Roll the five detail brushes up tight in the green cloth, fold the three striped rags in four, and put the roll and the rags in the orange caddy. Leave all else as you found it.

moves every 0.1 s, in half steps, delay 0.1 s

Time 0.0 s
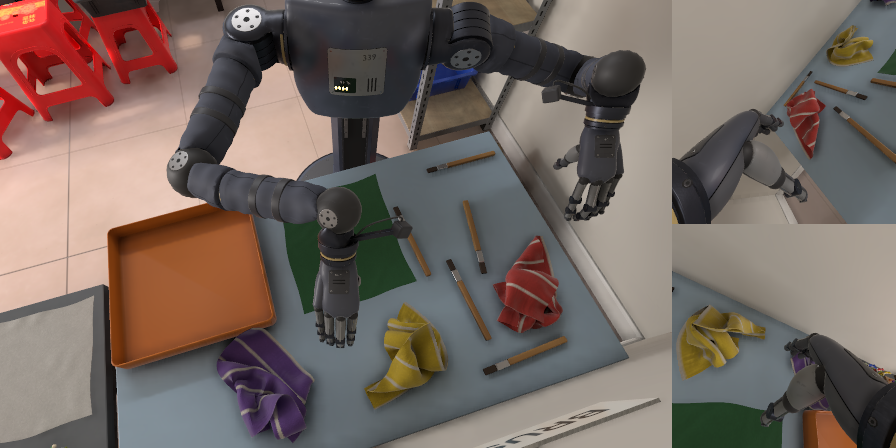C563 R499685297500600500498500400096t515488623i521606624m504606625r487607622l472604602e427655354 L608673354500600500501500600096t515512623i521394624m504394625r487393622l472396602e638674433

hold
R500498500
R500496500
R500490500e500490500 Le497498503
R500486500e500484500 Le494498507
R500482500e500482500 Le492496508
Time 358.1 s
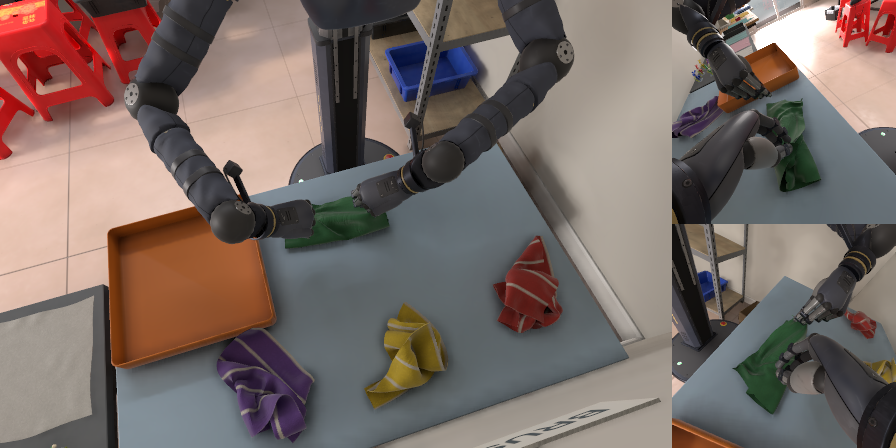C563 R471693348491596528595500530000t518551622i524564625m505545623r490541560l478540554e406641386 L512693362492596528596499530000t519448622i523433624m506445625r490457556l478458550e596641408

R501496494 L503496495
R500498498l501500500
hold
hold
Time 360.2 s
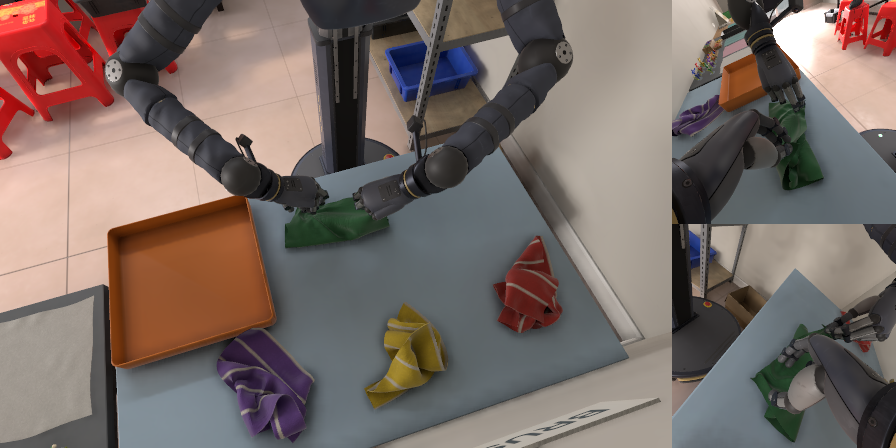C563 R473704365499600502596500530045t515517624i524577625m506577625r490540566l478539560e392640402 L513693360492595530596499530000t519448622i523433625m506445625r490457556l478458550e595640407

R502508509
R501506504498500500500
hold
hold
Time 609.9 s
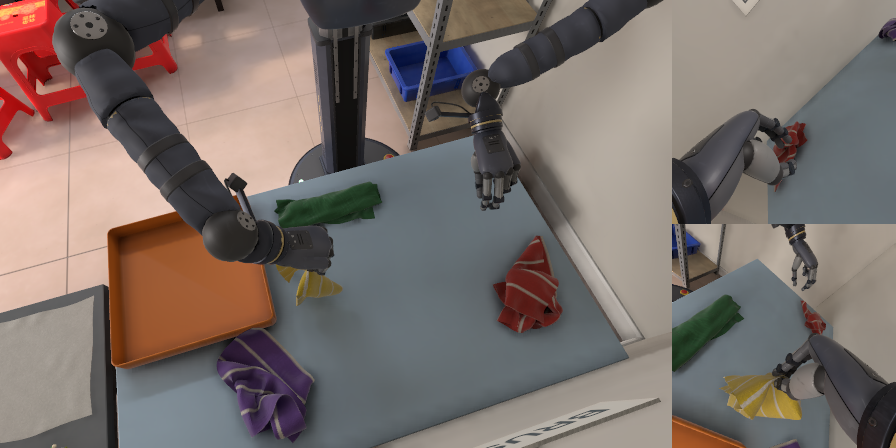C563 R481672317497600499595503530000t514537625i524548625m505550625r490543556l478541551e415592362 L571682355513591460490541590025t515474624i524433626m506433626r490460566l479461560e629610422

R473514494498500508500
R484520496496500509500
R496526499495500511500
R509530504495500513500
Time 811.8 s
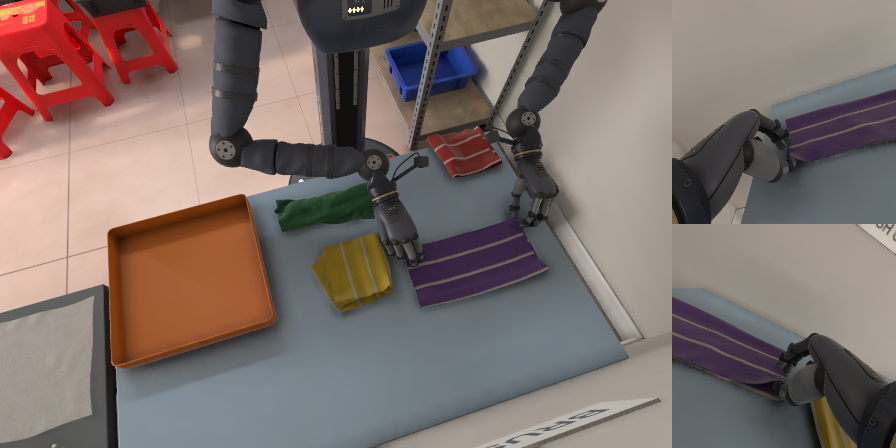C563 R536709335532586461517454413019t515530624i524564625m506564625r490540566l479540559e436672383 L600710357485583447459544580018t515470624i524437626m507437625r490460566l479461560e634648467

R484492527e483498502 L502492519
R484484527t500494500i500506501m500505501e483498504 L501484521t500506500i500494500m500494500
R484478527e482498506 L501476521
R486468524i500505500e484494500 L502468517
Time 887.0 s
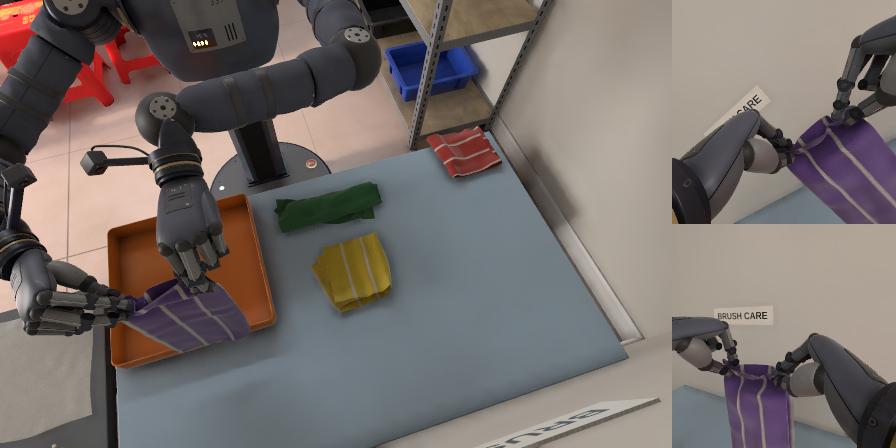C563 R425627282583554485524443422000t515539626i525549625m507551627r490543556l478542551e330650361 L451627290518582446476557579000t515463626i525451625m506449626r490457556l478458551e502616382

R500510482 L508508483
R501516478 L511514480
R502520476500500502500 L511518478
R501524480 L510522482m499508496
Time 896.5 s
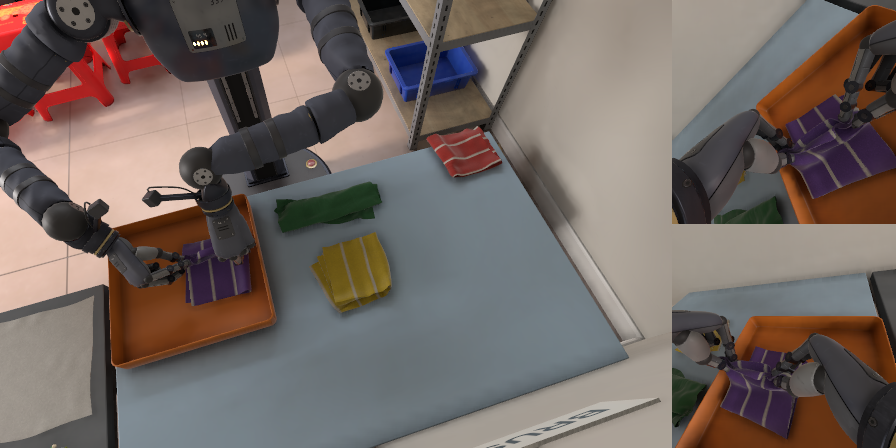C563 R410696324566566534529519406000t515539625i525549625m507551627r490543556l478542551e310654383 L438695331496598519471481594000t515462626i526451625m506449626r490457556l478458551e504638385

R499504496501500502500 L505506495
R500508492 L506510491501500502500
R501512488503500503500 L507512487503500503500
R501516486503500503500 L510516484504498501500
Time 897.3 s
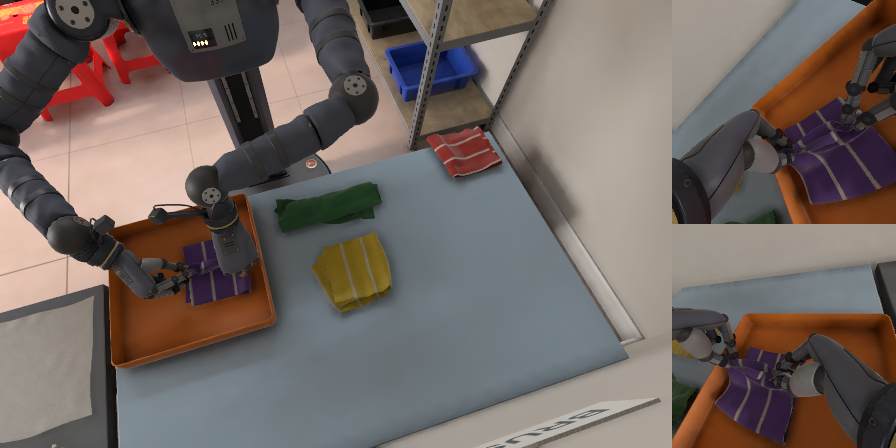C563 R412701320565566537529524407000t515539625i525549625m507551627r490543556l478542551e314658380 L440700326495597523471477593000t515462626i526451625m506449626r490457556l478458551e502640384

R502522484503502503500 L508522483503500503500
R502520484505502503500 L510524484504500501500
R502518484505500503500 L509524486506498501500
R501516486503500503500 L507520487
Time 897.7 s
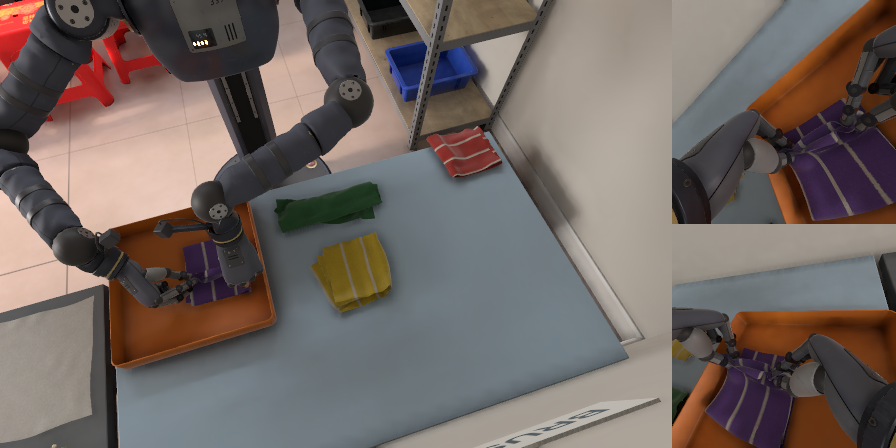C563 R413705317564566540528527408000t515539625i525549625m507551627r490543556l478542551e318660378 L441704322493596526472473592000t515462626i526451625m506449626r490457556l478458551e500642384

R501514488 L507514489502500500500
R498510491501500502500 L506510493
L505508497502500500500
hold
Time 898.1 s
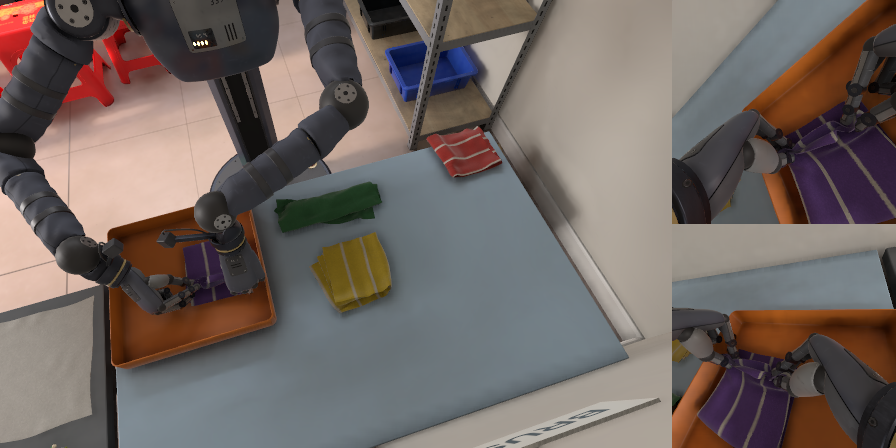C563 R413708314564565541529529409000t515539625i525549625m507551627r490543556l478542551e321662376 L441707320493596528472471591000t515462626i526451625m506449626r490457556l478458551e498644384

R498502500
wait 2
R497500497 L504500499
hold
R499500496 L505500497
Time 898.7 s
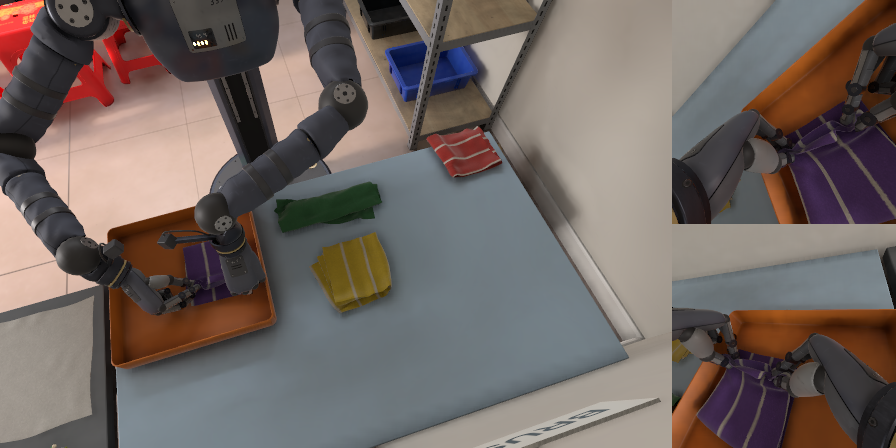C563 R413708314564566541529529409000t515539625i525549625m507551627r490543556l478542551e321662376 L441707320493596529472471591000t515462626i526451625m506449626r490457556l478458551e497644384

R499500494i497492497 L508502494m500507496
R499500494502502500500t501512495i498497498m499496496r500499502l500499501 L508502494t501486495i497504498m500502497r500501502l500501501
R497500493t501500498i500509501m499506498r500499503l501499503 L505500495499498498500t500499498i499494500m500493499r500502506l501501503
R497500493t500492499i499514500m499513499r500498508l501497506 L505500497t500508499i499490500m500488500r500503507l501502507
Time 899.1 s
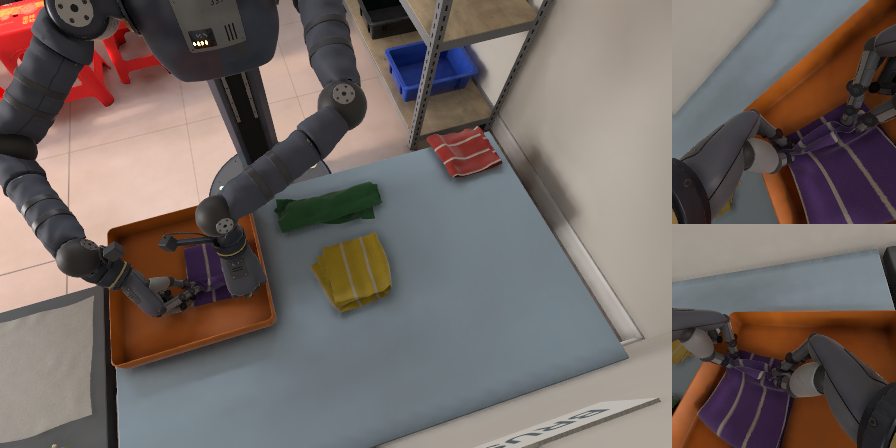C563 R414708313564565541528530409000t514538625i525549625m507551626r490542557l478541551e322663375 L442707319493596528472471591000t515462625i525450626m506448626r490458557l478459551e497644384

Rt501491499i501515499m499513499r500499505l501498507 L502500499500500500500t500509499i499490499m500488500r500501507l500501505
Rt500490500i499509498m500509500 L500500498t500509500i499487499
R502498499t500495500i500506499m500503500r500500502 Lt500504500i499493500m500497500r500499503l500500502
R503498497t500499500i499502500l500500501 L501498496r500500502
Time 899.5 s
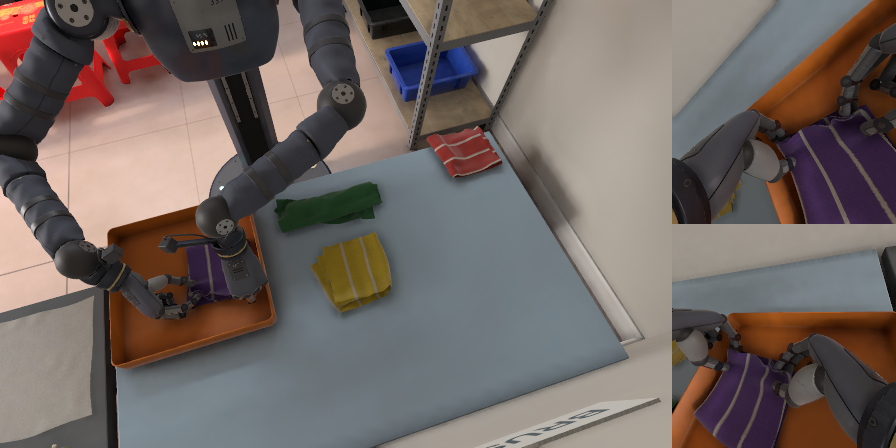C563 R413708312564565541528530409019t515529624i524563625m506564625r490541563l479539559e322663375 L443707318493596528471471591019t515470624i524437625m506436625r490460564l478460557e496644384

R502498490r500500502l500500501 L502498492
R504496484r500500502 L503496486l501500501
R507494479 L504494481
R506490475496500501500 L505490479496500499500e493486496
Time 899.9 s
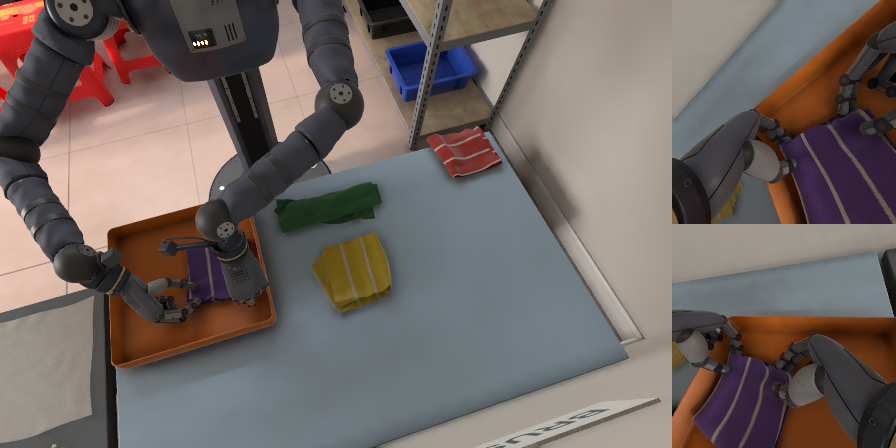C563 R414707310564565541528530409020t515529624i523564625m506564625r490541565l479539560e324663374 L443707316493596528471471591021t515471624i523436625m506435625r490460566l479461559e495644384

R506484475494500501500 L506484481494500501500
R504476481490500500500 L505476487491500502500
R503470486487498501500 L506472493487498501500
R502466492485498503500 L503466497483498502500
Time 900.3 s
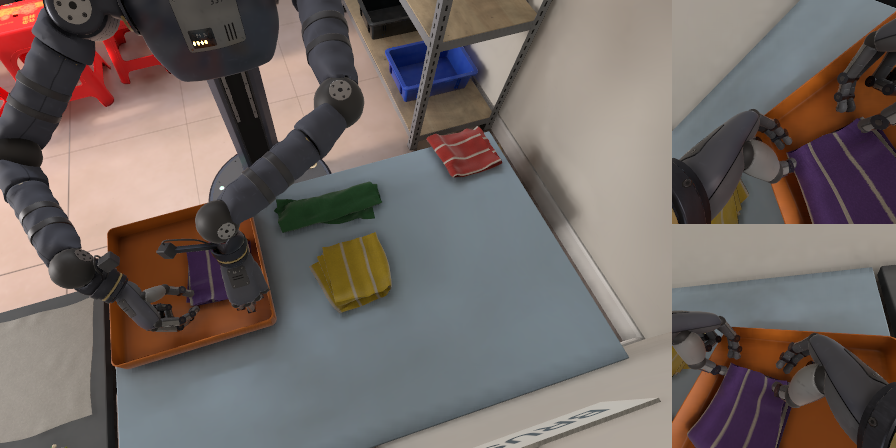C563 R415703305563568537528525407020t515529624i523564625m506564625r491541566l479539560e326662371 L444703312492597523471475593021t515471624i523436625m506435625r490460566l479460559e495641383

R501464494483500502500 L502464499483498504500
R501462494484500500500 L506464501483498502500
R501464494484498500500e486482499 L506464501483498502500
R501466496484498500500 L509466504485500503500
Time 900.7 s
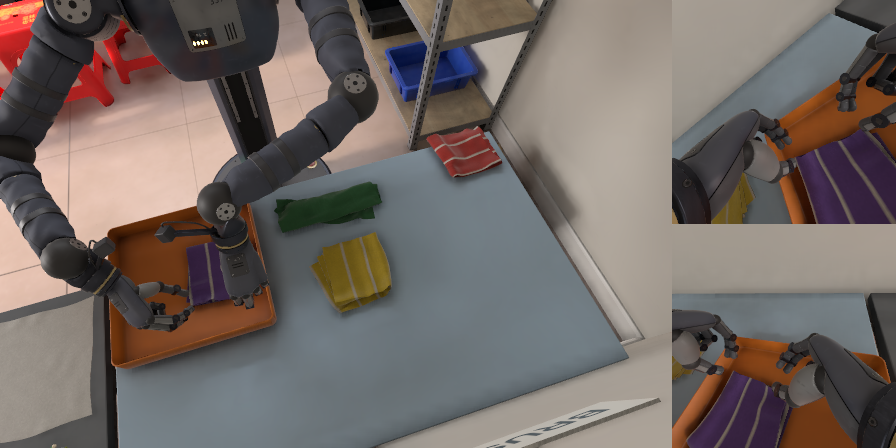C563 R416696303562572529529514405020t515529624i523564625m506564625r491541566l479539560e324660371 L445695311490599510470487595021t515471624i523436625m506435625r490460566l479460559e502639384

R502468499485500501500 L513470505485500503500
R502468500487500501500 L517470506485500501500e533484510
R504470501487500503500 L521472509488500499500
R504470501485500503500 L522472509488500499500
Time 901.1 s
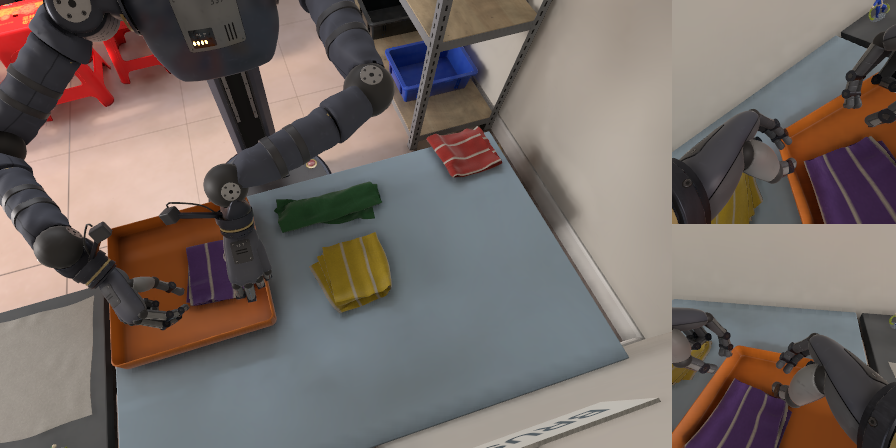C563 R416689302561576522529504404020t515529624i523564625m506564625r491541566l479539560e322657371 L448688312489599499470498595021t515471624i523436625m506435625r490460566l479460559e509636386

R504472501487500501500 L524474510487500501500
R502472500487500501500 L524472510487500501500
R502472500487500501500 L522472511488500499500
R502472500487500501500 L522472511488500499500
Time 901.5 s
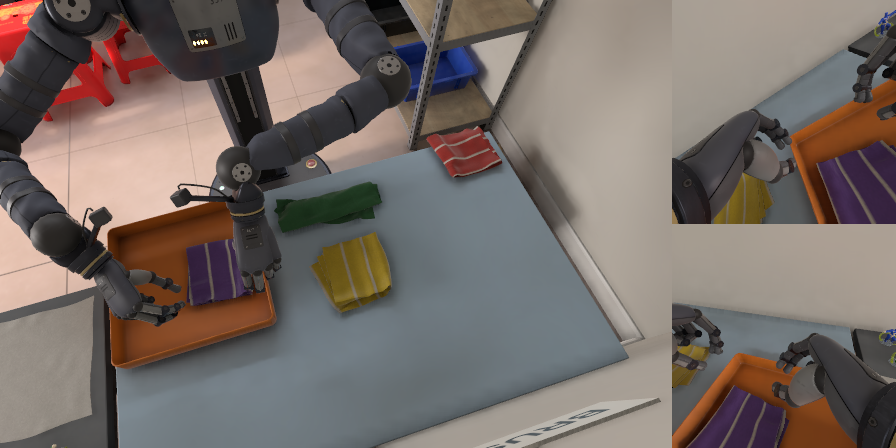C563 R416683302560579514529494404020t515529624i523564625m506564625r491541566l479539560e320655372 L453683313489599489470507595021t515471624i523436625m506435625r490460566l479460559e517635389

R503472503487502501500 L522474509489500502500
R503474503487502501500 L521476509489500502500
R502478500489500502500 L517478508490500500500
R502484500494500501500 L513484505494500499500
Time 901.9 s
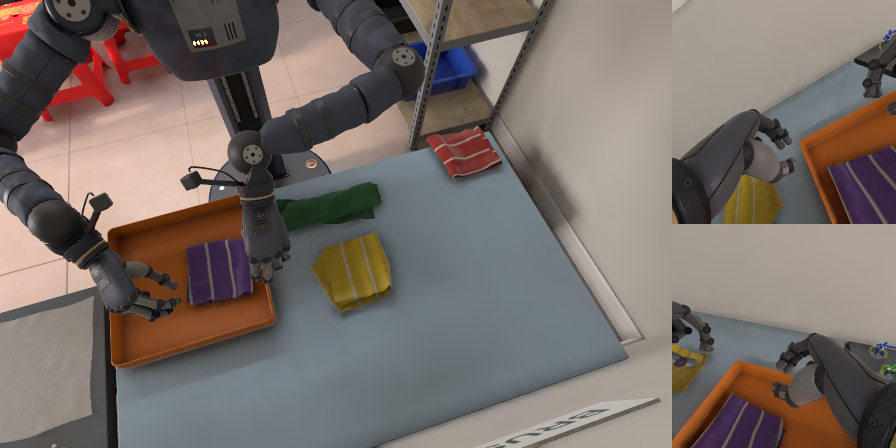C563 R417677302559580506528486405020t515529624i523564625m506564625r491541566l479539560e319654372 L458677315488597481470515594021t515471624i523436625m506435625r490460566l479460559e523633393

R500490500496500501500 L510490502496500499500
hold
R500498500
hold
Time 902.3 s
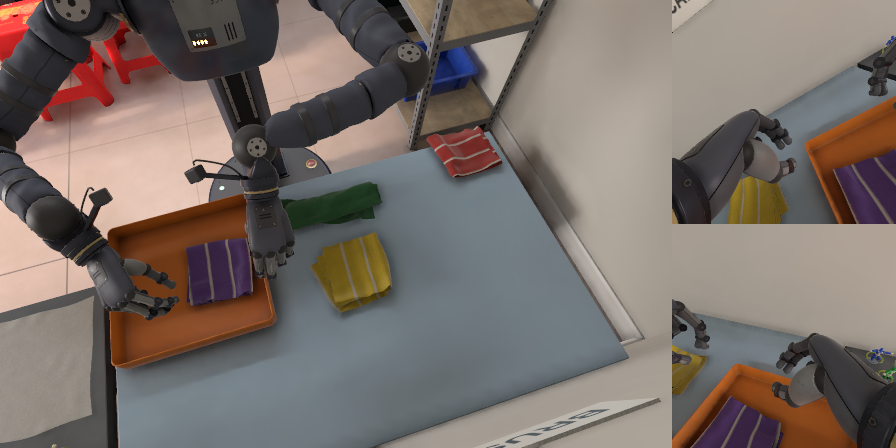C563 R417675302559581503529483406020t515529624i523564625m506564625r491541566l479539560e319653372 L459675316489597478470518594021t515471624i523436625m506435625r490460566l479460559e525633394

hold
R503502505t500495500i500505500m500505500 L504502501t500502500i501498500m500498500
R504506509500500502500t500486500i500513500m500514500 L511504498
R507510514501500506500t500481500i500519500m500519500 L517508496503500497500e507492504
R508514520500500508500 L524510495503500495500
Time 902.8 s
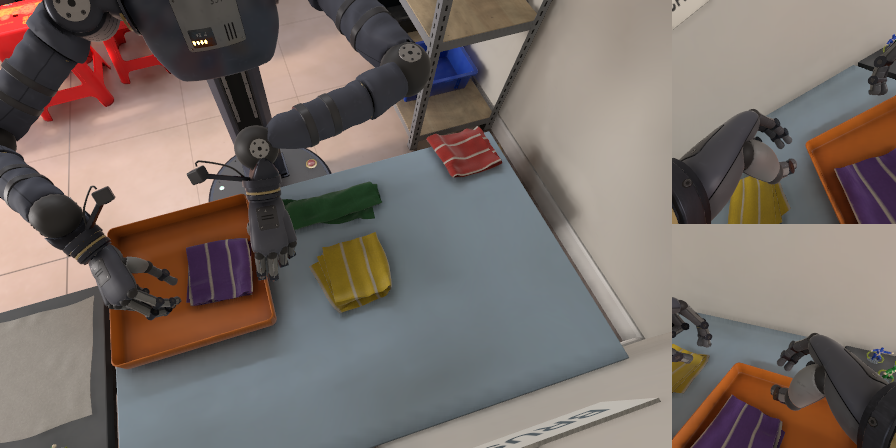C563 R417676303558582503529483406037t515521624i523573625m506573625r490541566l479539560e319653372 L461676315489597479470517594024t515473624i524434625m506434625r490460566l479460559e526633395

R512518527502500511500i500508500 L532514493503500495500
R513524534501502513500 L539518493506500493500
R516524537501502515500 L543520491506500493500
R516526537503500515500 L545520492506498493500
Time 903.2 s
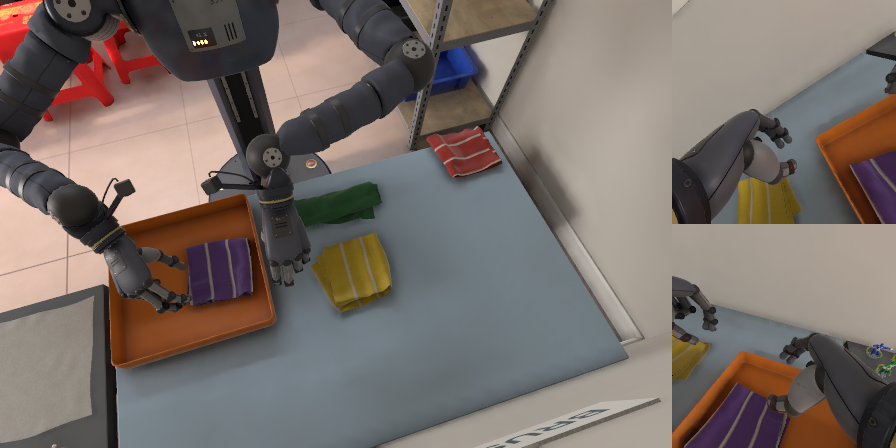C563 R420681309551586503529487405059t515510624i523584625m506584625r490541566l479539560e319655372 L468679314494598482471515594024t515473624i524434625m506434625r490460566l479460559e528632396

R516526537503500515500 L545522492506498491500
R516526539501500515500 L543520491506500491500
R516526539501500515500 L543520491508500494500
R516528537501500515500 L543520491508500494500e505496503
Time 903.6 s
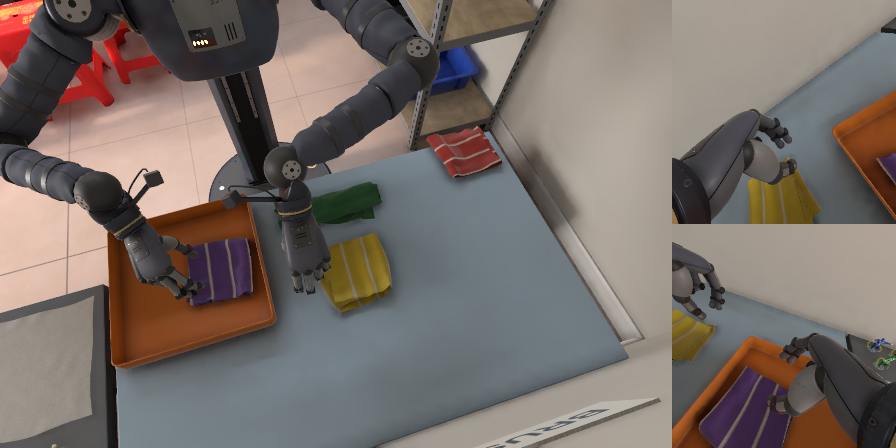C563 R423686317541591504530491405060t515509624i523584625m506584625r491541566l479539560e322657372 L478684312500599487471513595024t515473624i524434625m506434625r490460566l479460559e530633398

R517528535503502515500 L543524491506500491500e505494503
R515530534503502515500 L541524491504498491500
R514534530501500515500 L536528494506498493500
R513538525501500513500 L532532493506500493500
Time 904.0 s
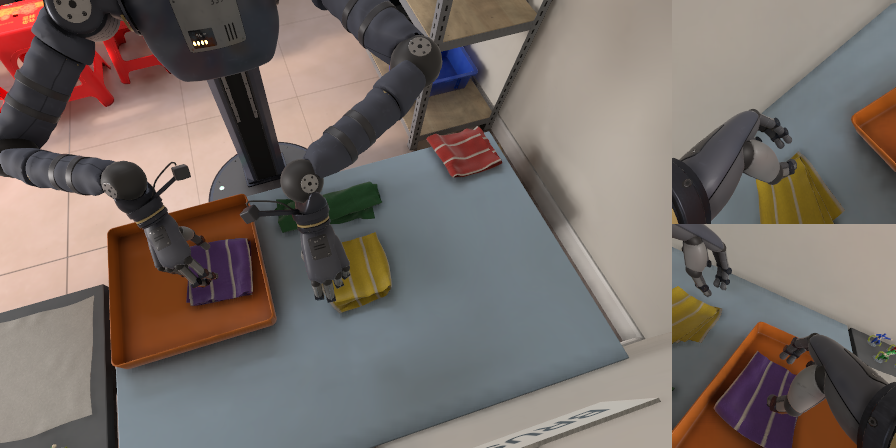C563 R426693325531595505530496405060t515509624i523584625m506584625r490541566l479539560e326661370 L487689310506599492471510595024t515473624i524434625m506434625r490460566l479460559e531632398

R512540521502500511500 L526538494506500491500
R508542518500500508500 L522540495506500491500
R507540514501500506500 L519538496506500493500
R506536512501500506500e510510500 L517534498503500495500
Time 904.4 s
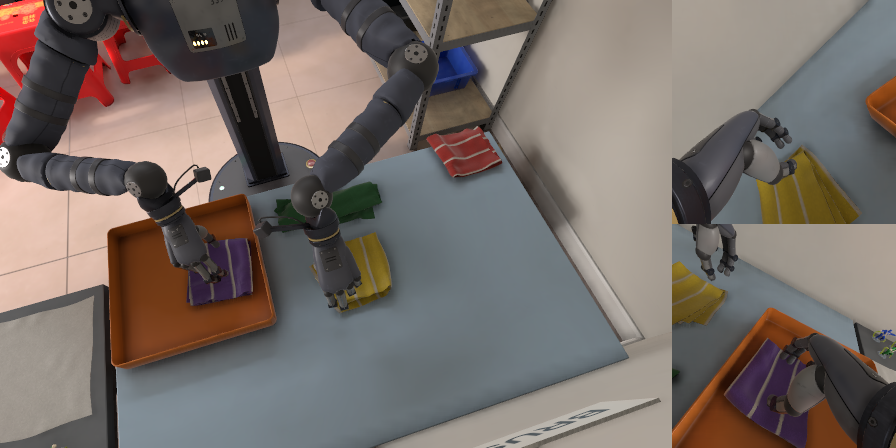C563 R428702329524597506530498405060t515509624i523584625m506584625r490541566l479539560e330665371 L493697309512599497472507596024t515473624i524434625m506434625r490460566l479460559e530635398

R504528507501500506500 L513526499503498497500
R505520505 L509518498503498497500
R503512503 L505510497
R500504502 L502504499
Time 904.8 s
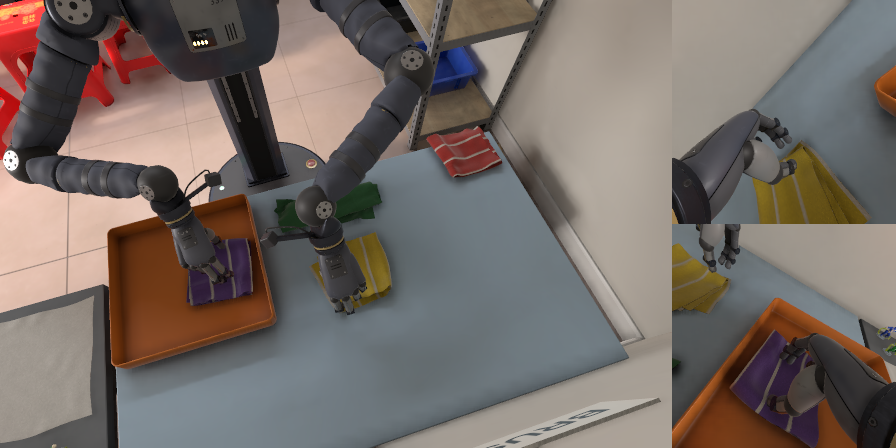C563 R429708331520598506530500405060t515509624i523584625m506584625r490541566l479539560e332668371 L496703309514599499471505596024t515473624i524434625m506434625r490460566l479460559e528638397

hold
R500500500
hold
R500500500
L500500502
hold
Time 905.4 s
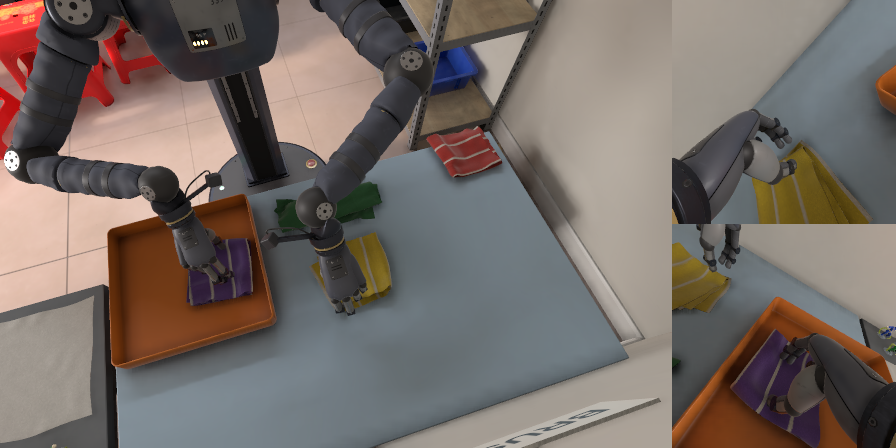C563 R429708331520598506530500405060t515509624i523584625m506584625r490541566l479539560e333668371 L496703309514599499471505596024t515473624i524434625m506434625r490460566l479460559e528638397

hold
R500502500
hold
hold
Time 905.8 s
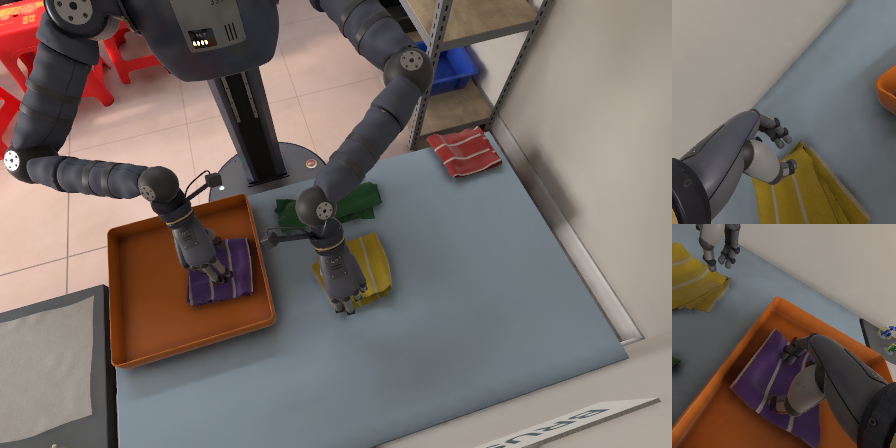C563 R429708331520598506530500405060t515509624i523584625m506584625r491541566l479539560e332668371 L496703309514599499471505596024t515473624i524434625m506434625r490460566l479460559e528638397

L500500500
hold
R501502502
R501502504
R503502507
R504502511
R506502518
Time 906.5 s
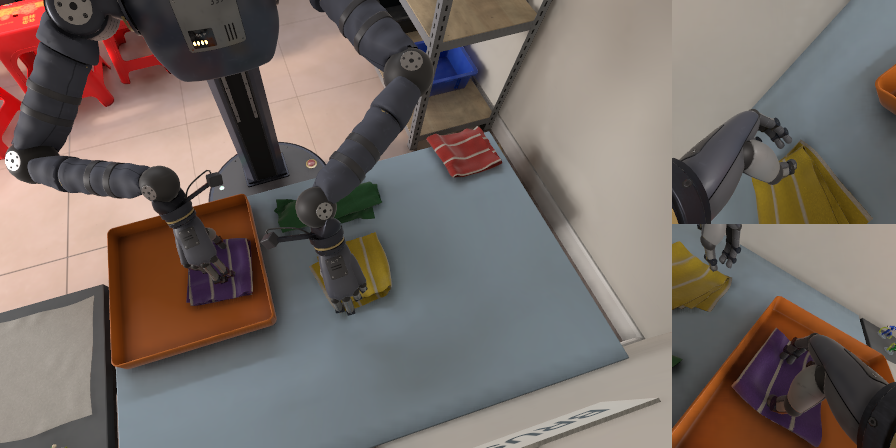C563 R429709331520598506530500405060t515509624i523584625m506584625r490541566l479539560e333668371 L496703309514599499471505596024t515473624i524434625m506434625r490460566l479460559e528638397

R508502520
R507502522
R507502522
R506502518
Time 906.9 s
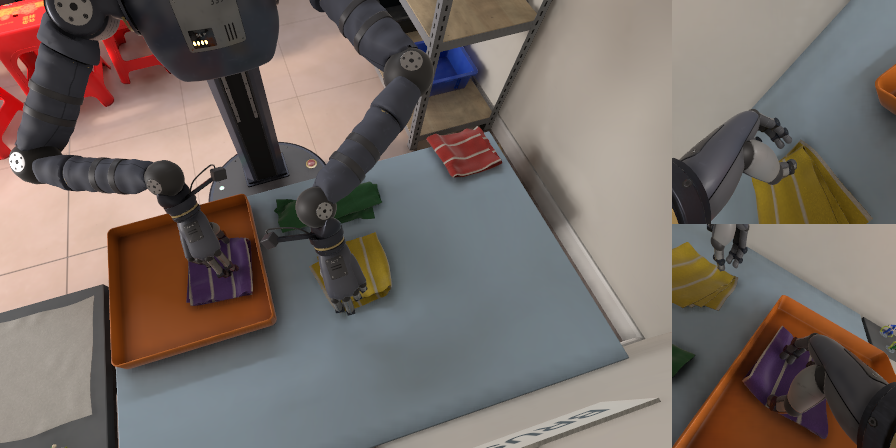C563 R430709336520598506530500405060t515509624i523584625m506584625r491541566l479539560e333670372 L496703309514599499471505596024t515473624i524434625m506434625r490460566l479460559e528638397

R505502513
R504502509
hold
hold
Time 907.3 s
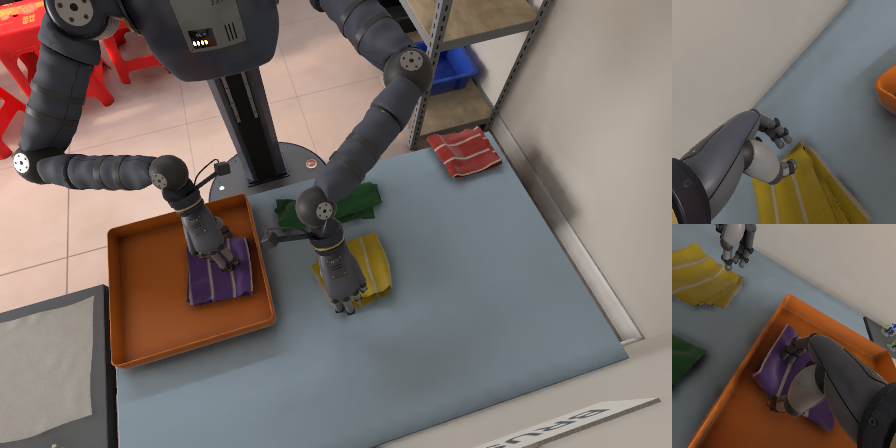C563 R432710339520598506530500405060t515509624i523584625m506584625r491541566l479539560e334671373 L496703309514599499471505596024t515473624i524434625m506434625r490460566l479460559e528638397

hold
R498496500t500503500i500499500m500499500
R499492498t500508500i500496500m500497499r500500499l500500499
R499484496500502502500t501514499i500493500m500494499r499500497l501500497
R497480493t501516499i500492500m500492499
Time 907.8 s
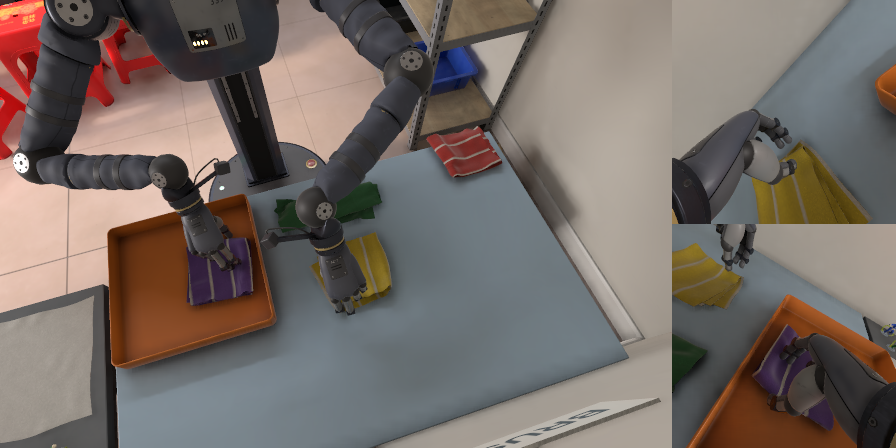C563 R431709339520598506530500405056t515512624i523583625m506583625r491541566l479539560e334671373 L496703309514599499471505596024t515473624i524434625m506434625r490460566l479460559e528638397

R494482488t500498500i500499500m500498500r500499501l500500501
R494490490m500501501r500500502l500500502
Rm500502501r500500502
Rr500500501
